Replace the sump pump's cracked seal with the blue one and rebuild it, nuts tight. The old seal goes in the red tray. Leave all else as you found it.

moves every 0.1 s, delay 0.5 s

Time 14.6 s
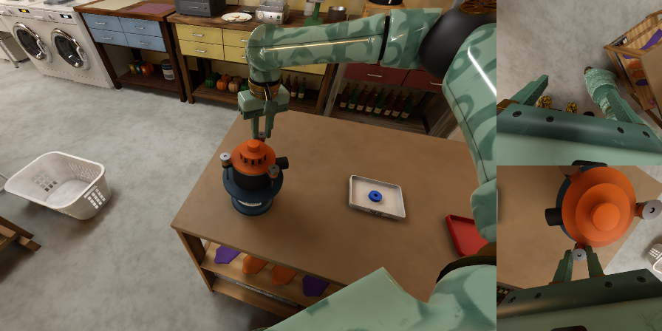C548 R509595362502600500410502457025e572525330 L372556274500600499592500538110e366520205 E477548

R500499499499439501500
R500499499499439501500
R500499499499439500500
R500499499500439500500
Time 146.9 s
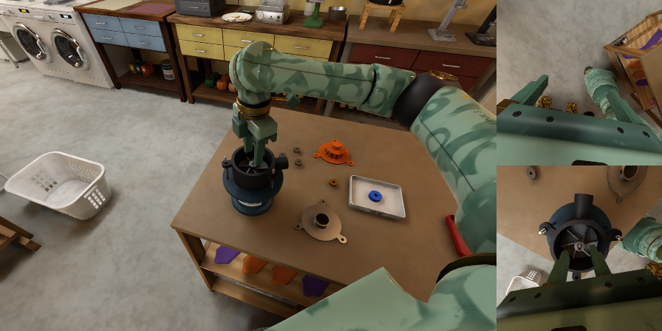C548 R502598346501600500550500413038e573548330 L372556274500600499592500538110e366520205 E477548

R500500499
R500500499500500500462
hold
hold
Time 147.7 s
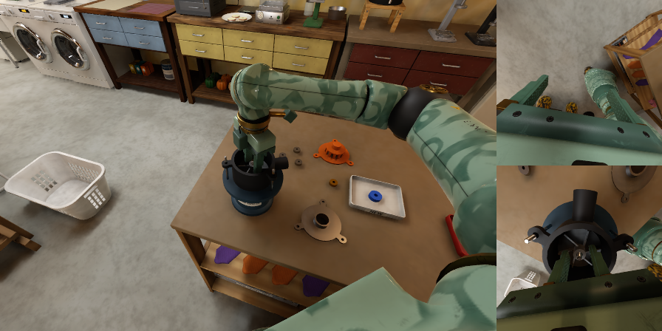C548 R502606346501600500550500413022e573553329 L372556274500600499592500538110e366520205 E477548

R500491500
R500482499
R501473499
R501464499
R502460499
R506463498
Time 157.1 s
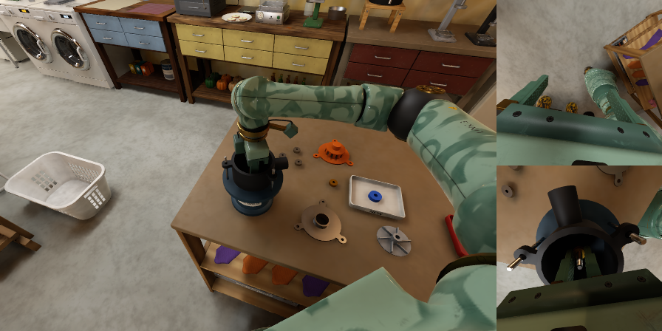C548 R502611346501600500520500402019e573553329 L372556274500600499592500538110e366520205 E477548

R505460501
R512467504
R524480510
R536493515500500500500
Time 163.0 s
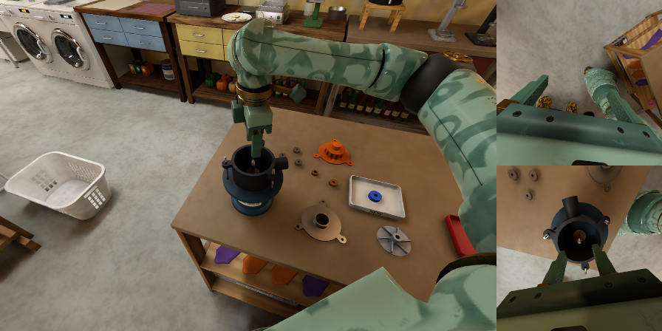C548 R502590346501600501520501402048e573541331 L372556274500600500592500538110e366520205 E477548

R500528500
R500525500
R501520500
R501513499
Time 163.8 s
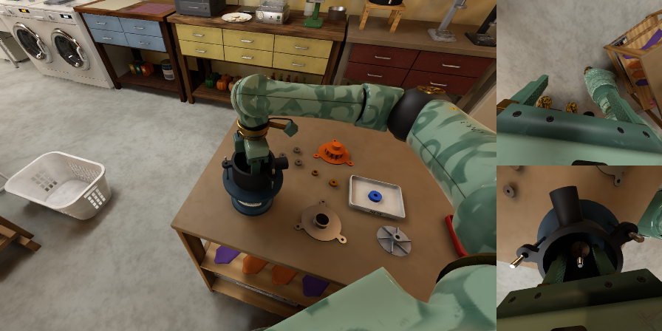C548 R502611346501600500520500402048e573554329 L372556274500600499592500538110e366520205 E477548

R501499500500500500460
R500499500500500500460
R500499501500500500490
R500499501500500500490
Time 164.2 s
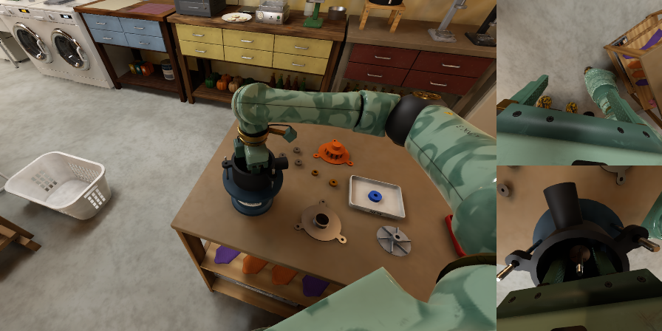C548 R502614346501600501520500402048e573556329 L372556274500600499592500538110e366520205 E477548

R500499501500500500490
hold
hold
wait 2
R500498501
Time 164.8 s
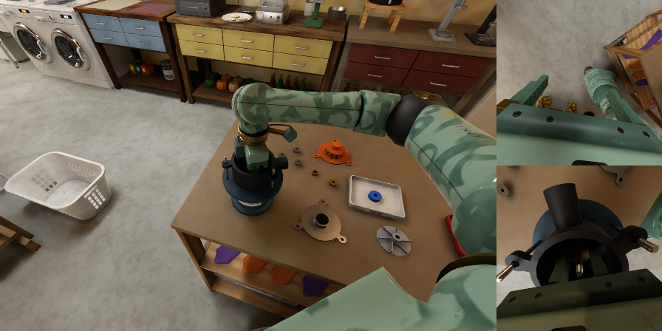C548 R502614346501600500520500402034e573556329 L372556274500600500592500538110e366520205 E477548

R500496501
R500491501
R500485501
R500478500
R499473500
R499470500
R499469500
R499461499
R499461499
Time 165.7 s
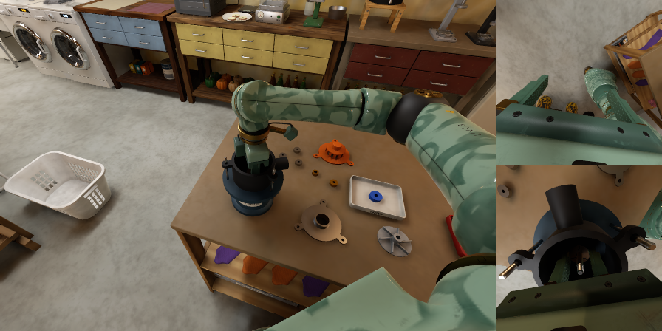C548 R503613345502600499520499402033e573555328 L372556274500600499592500538110e366520205 E477548

R500466499
R501471499
R504485498
R509486498
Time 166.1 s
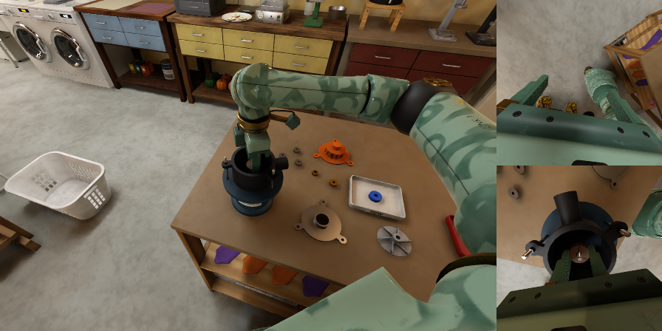C548 R503604345501600500520499402032e573550329 L372556274500600499592500538110e366520205 E477548

R521486494
R534489491
R547498488
R555505486
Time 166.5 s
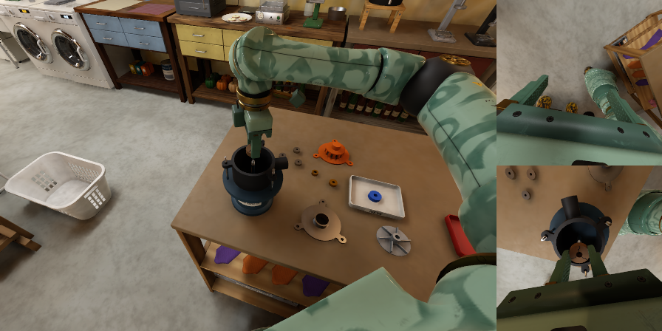C548 R503591346501600501520501402032e573542331 L372556274500600500592500538110e366520206 E477548

R558510485
R559512485
R559514485
R560515484
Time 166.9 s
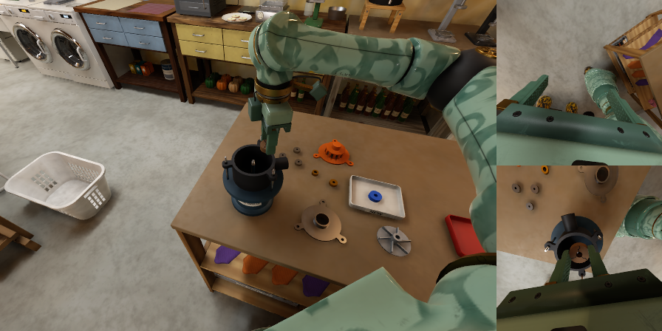C548 R513586343501600501520501402032e581538328 L372556274501600499592500538110e366520205 E477548

R559515484500500500500
R559515485
R558516486
R558516486
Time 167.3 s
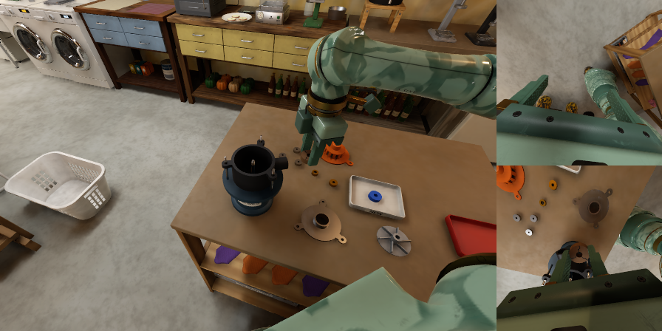C548 R537590337501600501520501402032e603540316 L372556274501600499592500538110e366520205 E477548

R557516486
R557516486e514490450
R557517486501501500500
R557518486
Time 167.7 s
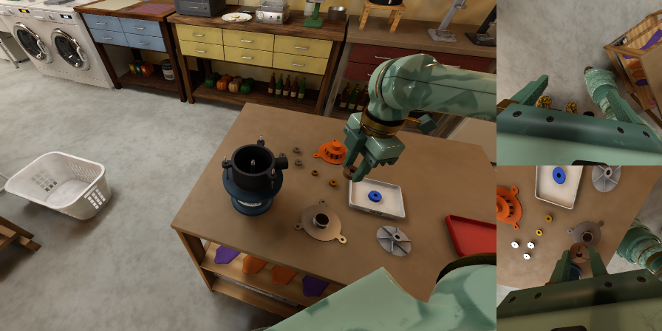C548 R563597331500600500520500402032e622538294 L372556274501600500592500538110e366520205 E477548

R558518486
R557518486e502499466
R557518487e501503471
R557519487e500505476
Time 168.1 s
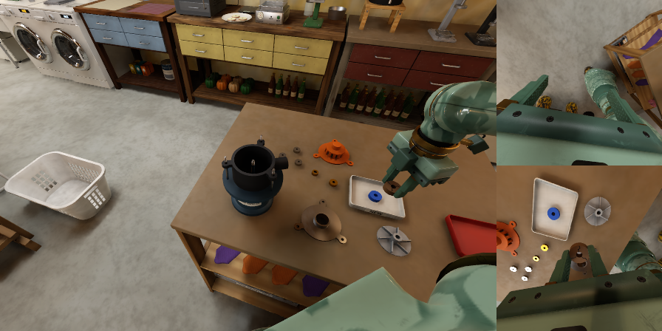C548 R587604324500600500520500402032e631532271 L372556274501600500592500538110e366520205 E477548

R557520486501500499500
R556520486
R555520487
R554521488e500514497
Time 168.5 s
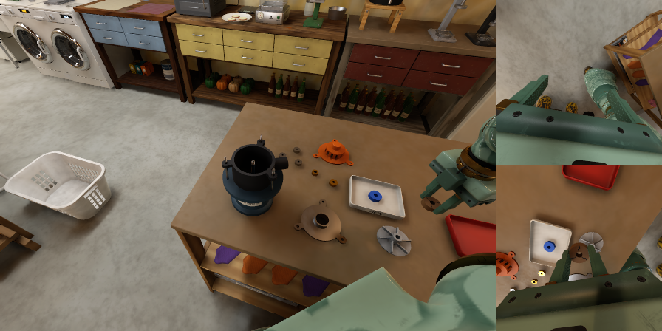C548 R612612318500600500519500402032e632531255 L372556274500600500592500538110e366520205 E477548

R547520490e500517499
R537518492e500515502
R523512495e500509503
R512507498e500504503
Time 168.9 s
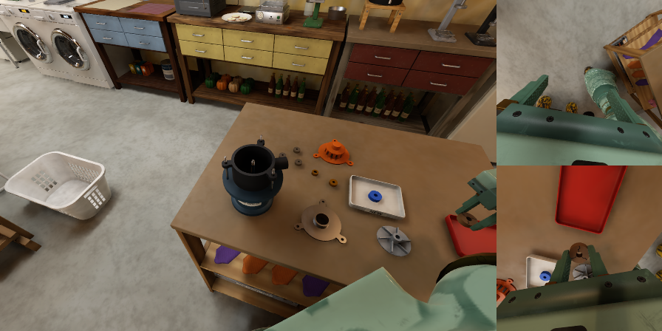C548 R633619313500600501519501402032e632533247 L372556274501600500592500538110e366520205 E477548

Re500500502
hold
hold
hold
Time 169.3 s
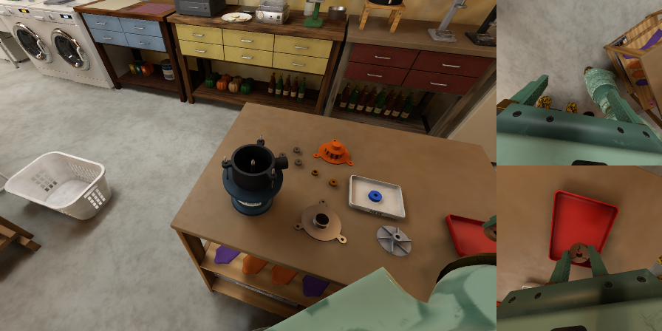C548 R654629307500600500520500402032e632539246 L372556274500600500592500538110e366520205 E477548

R502502501
R505504503
R509508505
R511512506
R510516505
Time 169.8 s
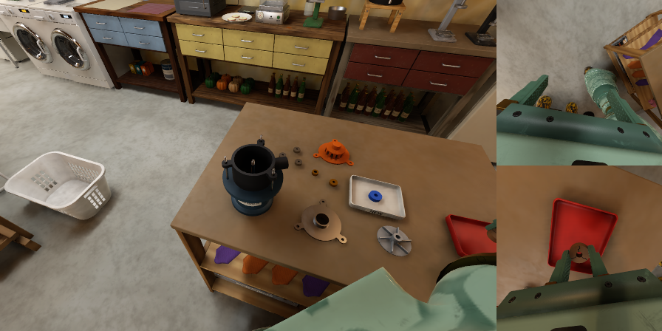C548 R656630307501600500520500402032e632540247 L372556274500600499592500538110e366520205 E477548

R507518503501500499500
R504516502
R502513500
R500509500
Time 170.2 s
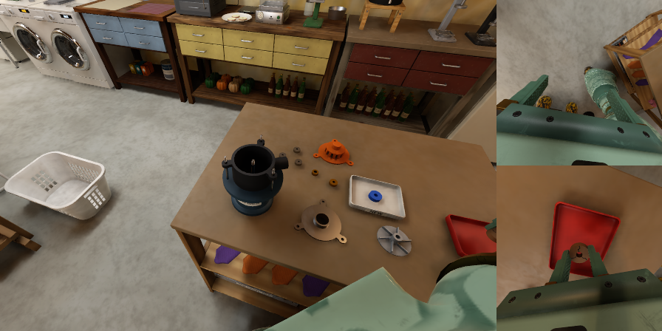C548 R658632308501600500520500402032e632541250 L372556274500600500592500538110e366520205 E477548

R499506500
hold
hold
R500505500
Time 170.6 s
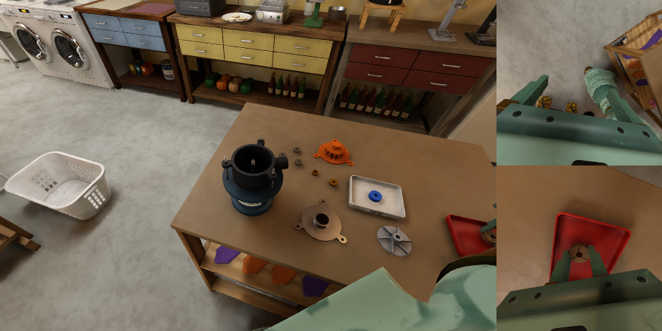C548 R661639309501600501520501402032e632545255 L372556274500600500592500538110e366520205 E477548

R500504500
R500502500
R500501500500500500514
hold
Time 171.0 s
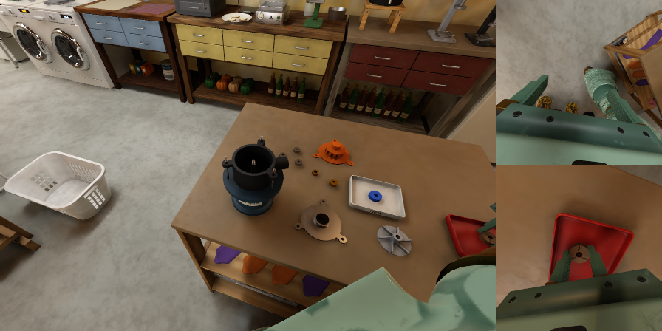C548 R662640310501600501520500402032e633546256 L372556274501600500592500538110e367520206 E477548

R500500500
hold
R500498499
R500496499
R499492500
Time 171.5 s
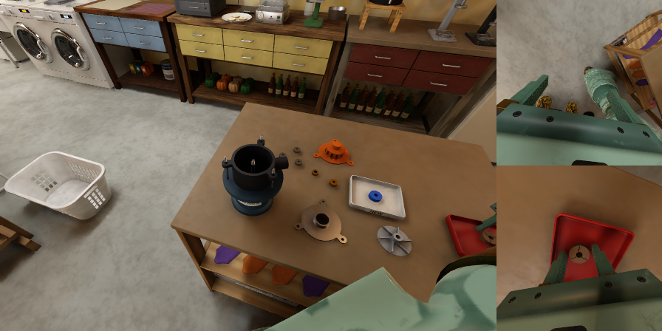C548 R662640310501600500520500402046e632545256 L372556274500600499592500538110e366520205 E477548

R497484501500503500500
R494478504500507500500
R483478509500513501500
R471481516500518501500
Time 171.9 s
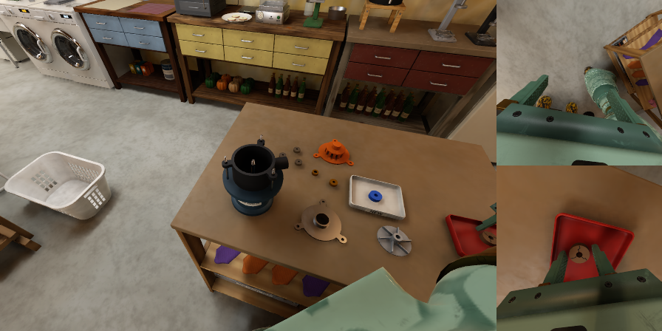C548 R662640310501600500520500402046e632545256 L372556274500600500592500538110e366520205 E477548

R460486523500520501500e500488507
R452490528500520501500e500494516
R447493530499519501500e499495522
R446496531499518501500e498498528
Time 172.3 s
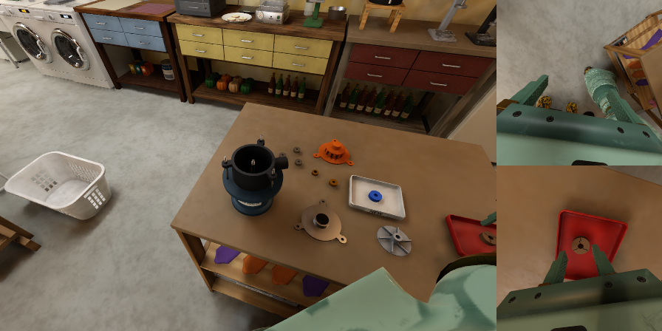C548 R660633311502600501513500401046e633542254 L372556274500600500592500538110e366520205 E477548

R446498531500518500500
R446499530500518500500
R447501530500519501500
R449503529500520501500
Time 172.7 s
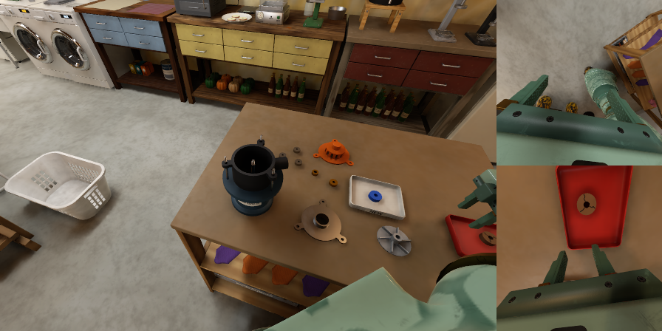C548 R642627321501600501484501401046e633537257 L372556274500600499592500538110e366520205 E477548

R456505525500521501500
R465507520500520501500
R479506513500516501500
R490504506500510500500
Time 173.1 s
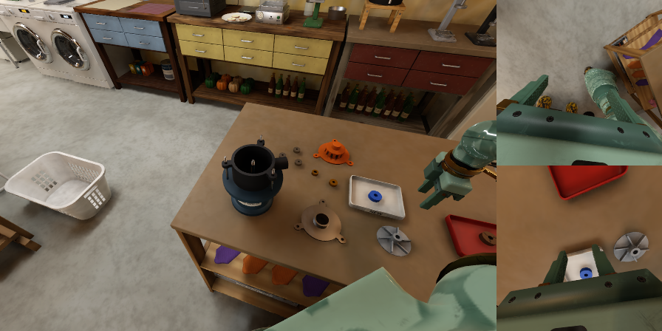C548 R619627335502600501459501409046e631537270 L372556274500600499592500538110e366520205 E477548

R497502501500505500500
hold
hold
hold
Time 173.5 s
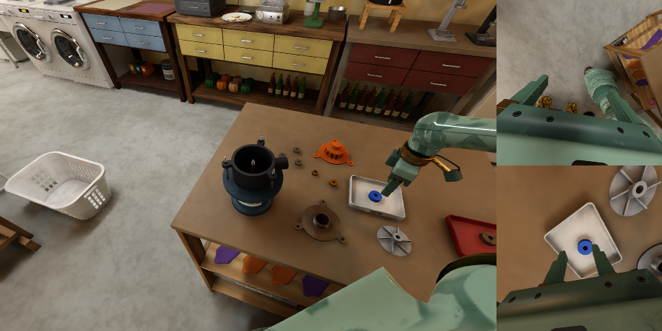C548 R601630345501600501434501424046e627539285 L372556274500600499592500538110e366520205 E477548

R499503499
R498507498
R497513497
R497517497
R498518497
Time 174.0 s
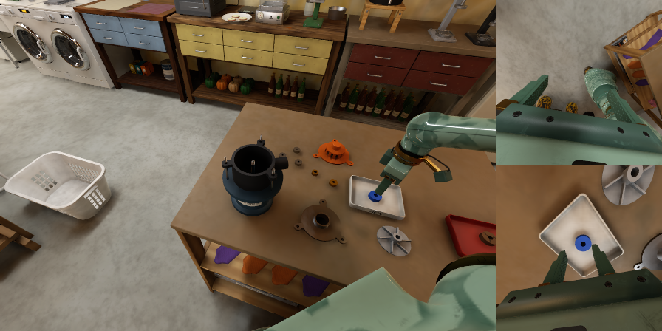C548 R600631346501600500429501429046e625540287 L372556274500600499592500538110e366520205 E477548

R499516498
R499511499
R499506500
hold
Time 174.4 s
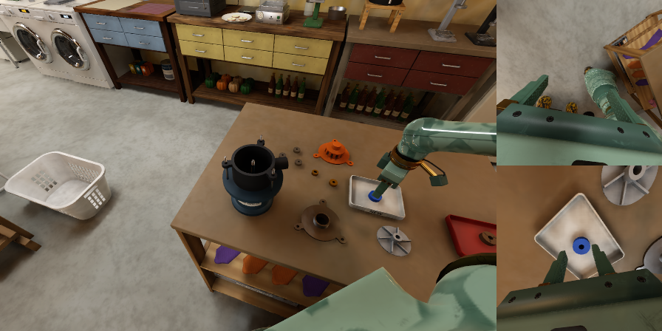C548 R599635345501600500429501429046e625540289 L372556274500600500592500538110e366520205 E477548

hold
R501499499500500500460
R501499500500500500460
R500500500500500500462
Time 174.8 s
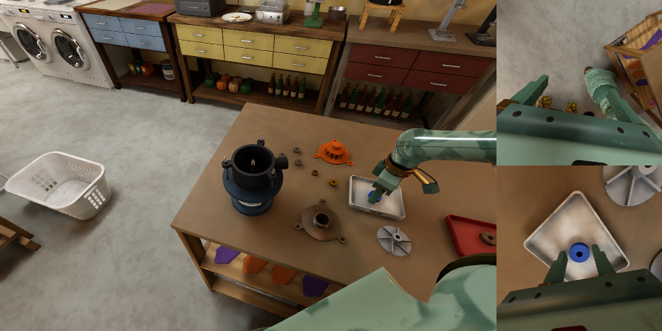C548 R598641344501600500430501429046e623542291 L372556274500600499592500538110e366520205 E477548

hold
hold
hold
R500496499
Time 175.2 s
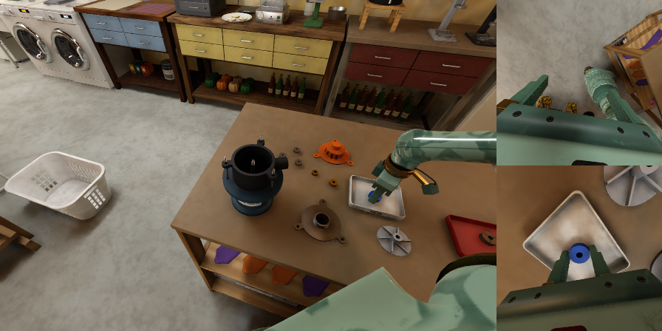C548 R598641344501600500430501429033e623542292 L372556274500600499592500538110e366520205 E477548

R500491499
R498482500500498500500
R494473500500495500500
R486466500500491500500
R476462499500487500500
R464460500500485500500
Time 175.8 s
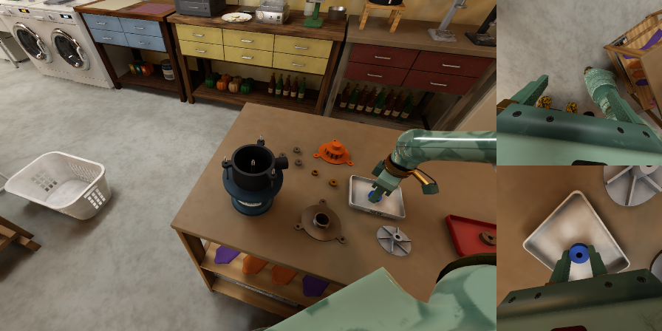C548 R598641344501600500430501429032e623542291 L372556274500600499592500538110e366520205 E477548

R455460500499485500500
R449462500499486500500
R447465500499487500500
R445467500499487500500
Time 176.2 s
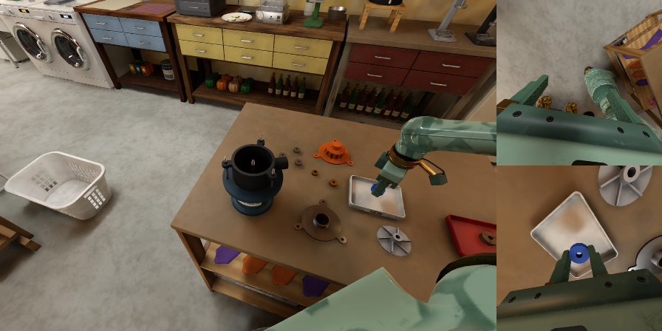C548 R595630344501600501435501424032e625540288 L372556274500600499592500538110e366520205 E477548

R444468500500488500500e477495535
R444470500500489500500
R443470501500489500500
R442473500499488500500
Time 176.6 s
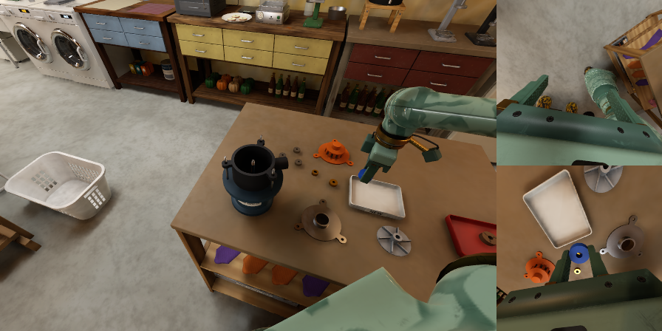C548 R578613344501600501452501412032e624539291 L372556274500600499592500538110e366520205 E477548

R442475500499488500500
R441477500500487501500
R440479500500486501500
R443485500500485501500
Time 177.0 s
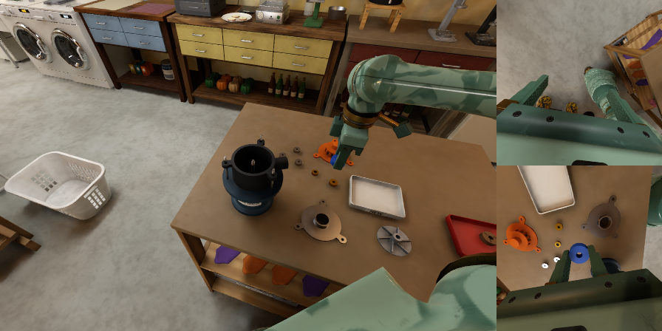C548 R554599345502600501468502405032e614537305 L372556274500600499592500538110e366520205 E477548

R447491500500484500500
R458499501500484500500
R471505501500486501500
R484507500500490501500
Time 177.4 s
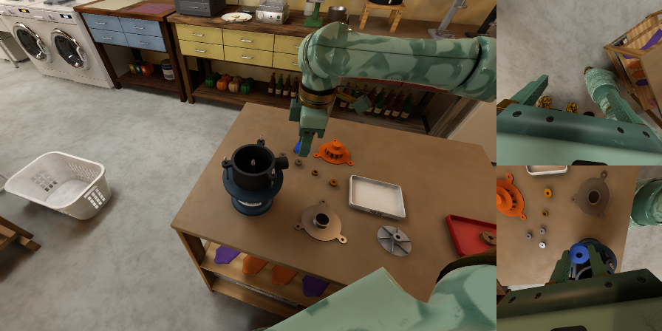C548 R529589345502600501486501401032e597533320 L372556274500600499592500538110e366520205 E477548

R494507500501494501500
R499504500501497501500
hold
hold
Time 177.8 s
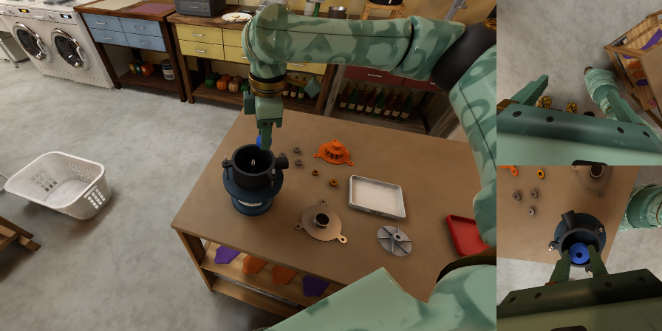C548 R507585346502600500509500400032e577530329 L372556274500600499592500538110e367520205 E477548

R501502500
R501506500
R501511500
R501516500
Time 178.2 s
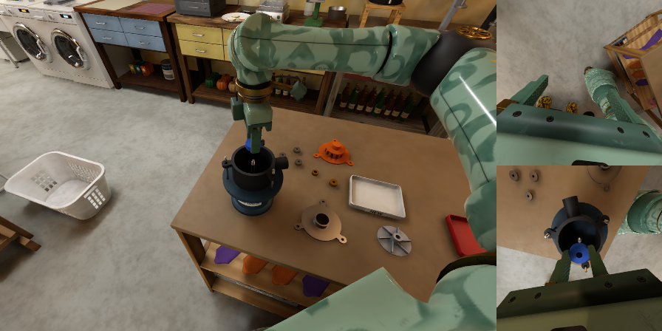C548 R502587346501600501519501402032e573533331 L372556274500600499592500538110e366520205 E477548

R501519499
R501519500
R501517500
R500514500
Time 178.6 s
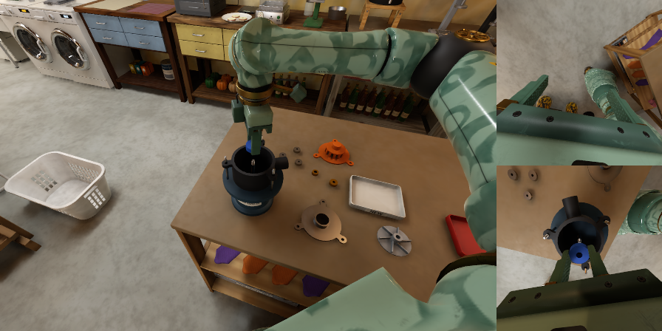C548 R502589346501600501520501402032e573534331 L372556274500600499592500538110e366520205 E477548

R500511499
R500511499
R501515500
R501518500499500499500
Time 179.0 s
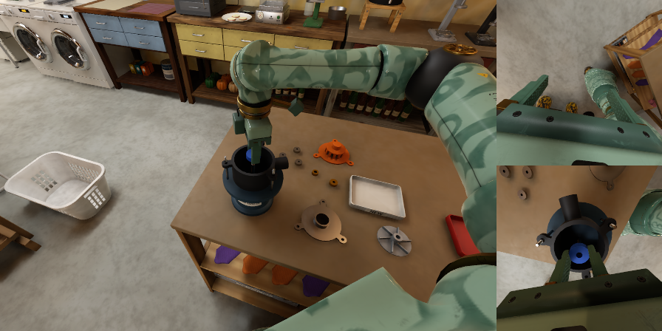C548 R503597346501600501520501402032e574538331 L372556274500600499592500538110e366520205 E477548

R501520500
R501520500
R501520500
R501520500
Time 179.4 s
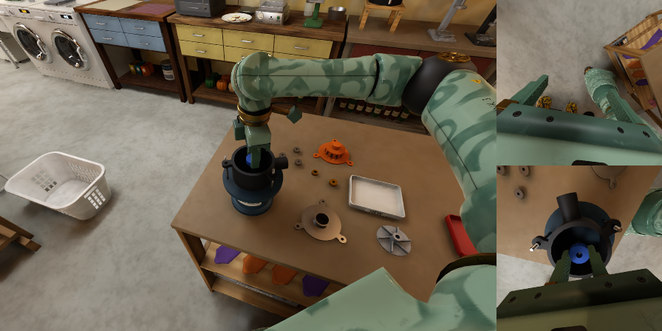C548 R502601346500600501520501402032e573541331 L372556274500600500592500538110e366520206 E477548

R501521501
R501520501
R501518500
R501516501
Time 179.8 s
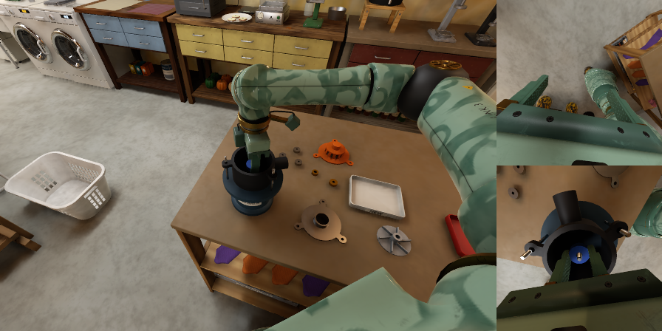C548 R503606346501600501520500402032e573544331 L372556274500600500592500538110e366520206 E477548

R501515501
R501514501
R501512501
R501513501
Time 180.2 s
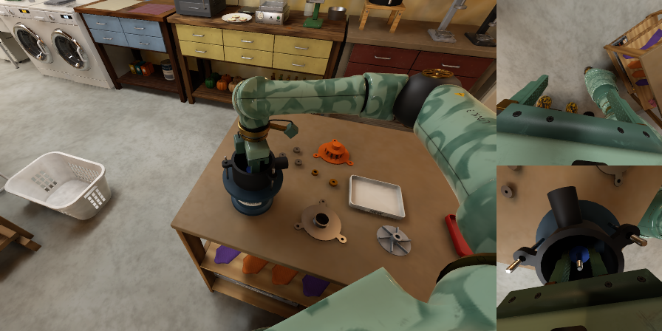C548 R503612346501600500520500402032e573547331 L372556274500600500592500538110e366520206 E477548

hold
hold
R501511501
R501510501
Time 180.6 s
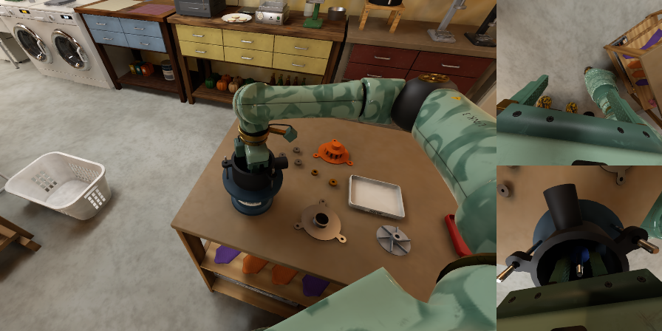C548 R502614346500600501520501402032e572549331 L372556274500600500592500538110e366520206 E477548

R501507501
R501504500
R501502500
R501501500500500499514
hold
R500500500
hold
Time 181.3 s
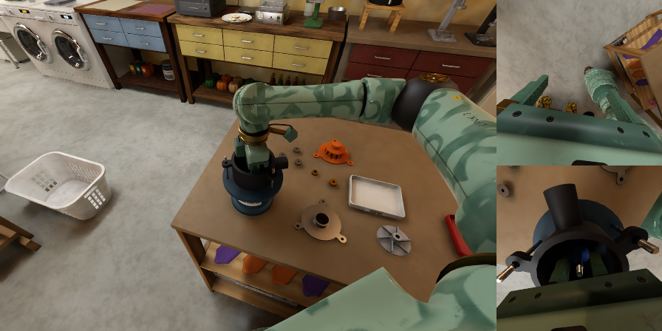C548 R503614346501600501520501402032e573549330 L372556274500600500592500538110e366520206 E477548

hold
R500497500
R500492500
R500482500
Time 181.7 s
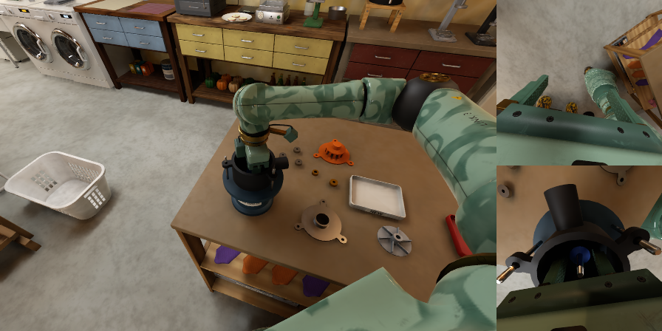C548 R503614346501600501520500402046e573549330 L372556274500600499592500538110e366520205 E477548

R501473499
R501464499
R501459499
R502458500500502500500
